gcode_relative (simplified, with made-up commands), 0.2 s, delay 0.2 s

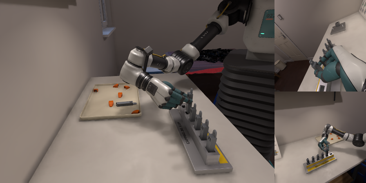R 522 -194 104, -55 73 -40, 79 61 2, 5, tips 16 32 124, 16 59 126, 7 45 63, -10 43 56, -22 42 51. Base. Camera 993 -53 366, -72 -53 -44, -58 82 -4

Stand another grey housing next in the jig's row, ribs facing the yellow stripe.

G91 G1 X-0.9 Y0.3 Z-13.0 A0.0 B0.0 C0.0 S0.0
